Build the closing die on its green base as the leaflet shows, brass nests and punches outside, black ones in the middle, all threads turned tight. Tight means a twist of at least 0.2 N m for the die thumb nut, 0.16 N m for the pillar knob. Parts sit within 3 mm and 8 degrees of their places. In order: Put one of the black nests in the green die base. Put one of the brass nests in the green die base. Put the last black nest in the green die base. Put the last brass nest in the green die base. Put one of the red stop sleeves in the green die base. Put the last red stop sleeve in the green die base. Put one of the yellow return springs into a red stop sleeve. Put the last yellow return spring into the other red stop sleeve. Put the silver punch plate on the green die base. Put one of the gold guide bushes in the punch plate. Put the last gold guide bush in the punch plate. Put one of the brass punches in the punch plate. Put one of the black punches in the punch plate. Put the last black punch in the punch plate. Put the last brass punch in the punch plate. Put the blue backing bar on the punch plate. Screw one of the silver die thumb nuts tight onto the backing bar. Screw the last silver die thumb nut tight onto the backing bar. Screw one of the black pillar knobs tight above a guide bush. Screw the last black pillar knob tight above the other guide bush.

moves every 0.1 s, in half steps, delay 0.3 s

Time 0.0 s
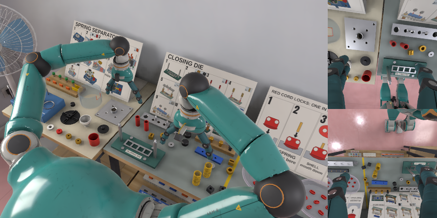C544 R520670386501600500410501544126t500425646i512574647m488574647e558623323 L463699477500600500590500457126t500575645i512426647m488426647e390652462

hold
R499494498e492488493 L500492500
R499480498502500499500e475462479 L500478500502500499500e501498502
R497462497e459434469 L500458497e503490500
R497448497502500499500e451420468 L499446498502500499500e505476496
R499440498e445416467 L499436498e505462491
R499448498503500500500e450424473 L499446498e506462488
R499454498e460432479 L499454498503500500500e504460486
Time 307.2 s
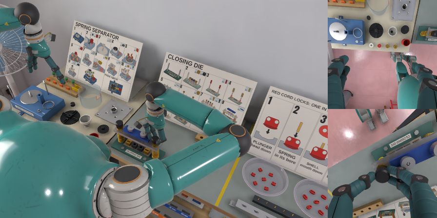C544 R496713429499600500445500583020t500480645i512516646m488517646e552654380 L395664465500600501587500452126t500575645i512426647m488426647e324623448

R500498500500620500500
R501498501500620500500
R500498500500620500500
R500498500500618500500
R500498500500618500500e499498501
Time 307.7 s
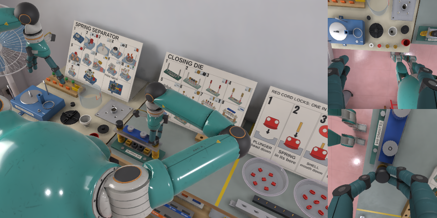C544 R496713429499600501533500594019t500480645i512516646m488516646e552656379 L395664465501600501587500452126t500575645i512426647m488426647e324623448

R500498500499620501500
R500498500499620501500
R500498500500620500500
R500498500500620500500
R500498500500618500500
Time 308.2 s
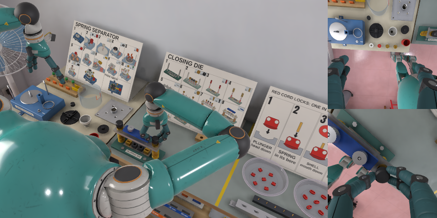C544 R496713429500600501597500524019t500480645i512516646m488516646e551656380 L395664465501600501588500452126t500575645i512426647m488426647e324623448

R500498500500620500500
R499498499500620500500
R499498499500618500500
R499498499500618500500
R499498499501620499500
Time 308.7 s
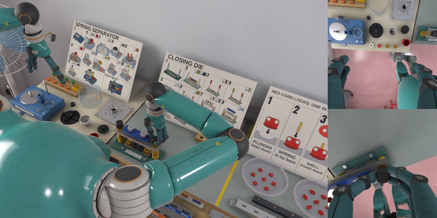C544 R496713429500600500555500417019t500480645i512516646m488517646e551658380 L395664465501600501587500452126t500575645i512426647m488426647e324623448

R499498499501620499500
R499498501501620501500
R499498501501618501500
R499498501500620500500
R499498501500618500500e499500501
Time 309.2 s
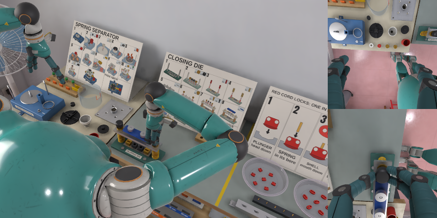C544 R496713429500600500460500408019t500480645i512516646m488516646e551661380 L395664465501600501587500452126t500575645i512426647m488426647e324623448

R499498501501614499500
R499498501501594499500
R499498501500564500500t500522491i500484494m500484494
R499498501500534500500t500508497i500494498m500494498
Rt500499500i500501500m500501500
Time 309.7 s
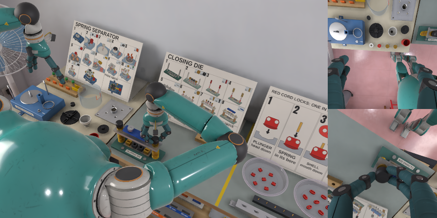C544 R496713429500600500400500505019t500480645i512516646m488516646e551662379 L395664465501600501587500452126t500575645i512426647m488426647e324623448

R499496501t500498500i500502500m500502500
R500494500500496500500t500498500i500503500m500503500
R500496500500478500500t500497500i500504500m500504500
R500498500500452500500t500496500i500507500m500506500
R500500500500420500500
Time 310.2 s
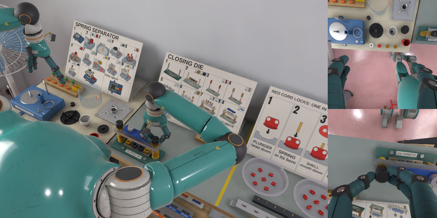C544 R496713429500600500406500535024t500477645i512517646m488518646e551663379 L395664465501600501588500452126t500575645i512426647m488426647e324623448

R501500501500396500500t500499500
R501500499500384500500t500501500
R501500499500382500500
R500500500500382500500
R500500500500380500500
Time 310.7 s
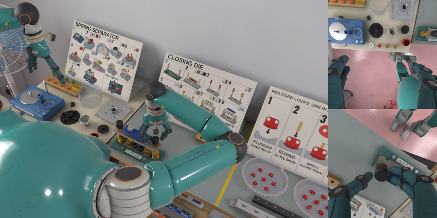C544 R496712429499600500402499480034t500473646i512524646m488524646e551662379 L395664465501600501587500452126t500575645i512426647m488426647e324623448

R500500500501380499500
R500500500501382499500
R500500500500380500500
R500500500500380500500
R500500500500382500500
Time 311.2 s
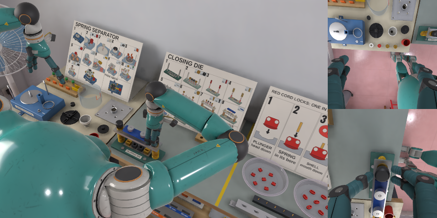C544 R496712429500600500474500403034t500474646i512525646m488525646e551660379 L395664465501600501587500452126t500575645i512426647m488426647e324623448

R500500500500380500500e501486501
R500500500500382500500
R500498500500382500500
R500500500500380500500
R500500500500380500500
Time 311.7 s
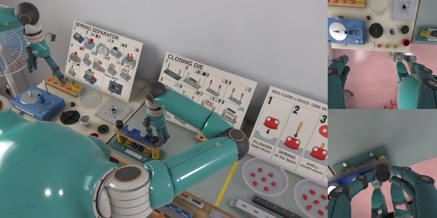C544 R496712429500600500575500434034t500474646i512525646m488525646e551658379 L395664465501600501587500452126t500575645i512426647m488426647e324623448

R500500500500380500500
R500500500500382500500
R500500500500382500500
R500500500500380500500
R500500500500380500500
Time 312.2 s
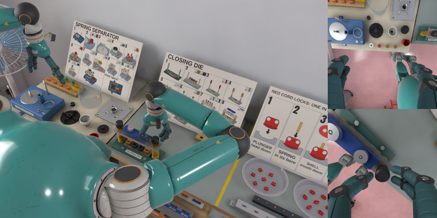C544 R496712429500600500593500538034t500474646i512525646m488525646e552656380 L395664465501600501587500452126t500575645i512426647m488426647e324623448

R500500500500382500500
R500500500500382500500
R500500500500384500500t500504500i500496500m500496500e500488500
R500502500500408500500t500505500i500495500
R500502500500436500500t500505500m500496500
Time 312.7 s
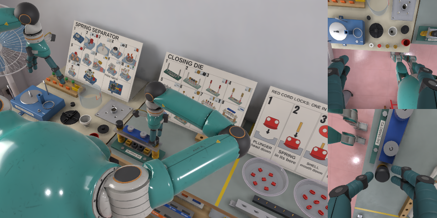C544 R496712429500600500508500600034t500474646i512525646m488525646e552655380 L395664465501600501587500452126t500575645i512426647m488426647e324623448

R500502500500466500500t500501500i500495500m500496500
Rt500499500i500495500m500496500
Rt500499500i500495500m500496500
Ri500495500m500495500
R501500501500504500500t500506498i500497499m500497499
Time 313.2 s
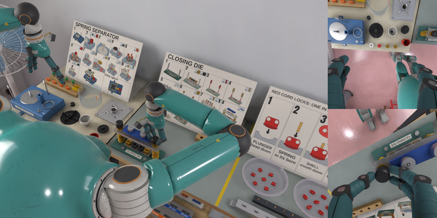C544 R496713429500600500439500579026t500477646i512520646m488520646e552654380 L395664465500600501587500452126t500575645i512426647m488426647e324623448

R503500500500522500500t500518494i500489496m500489496
R501500499500546500500t500528488i500481492m500482492
R500500500500580500500t500529486i500478490m500479491
R500500500500606500500t500529486i500477489m500477490
R500498500500616500500
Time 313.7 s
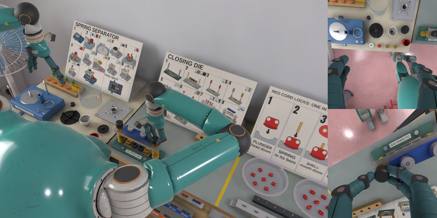C544 R496713429500600500444500583022t500478645i512516647m488517646e552654380 L395664465501600501587500452126t500575645i512426647m488426647e324623448

R500498500500618500500
R500498500500620500500
R500498500500620500500
R500498500500618500500
R500498500500620500500
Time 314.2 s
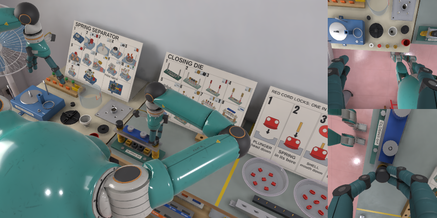C544 R496713429500600500533500594019t500480645i512516646m488517646e552656380 L395664465501600501587500452126t500575645i512426647m488426647e324623448

R500498500500620500500
R500498500500620500500
R500498500500618500500
R500498500500620500500
R500498500501620499500e501498499
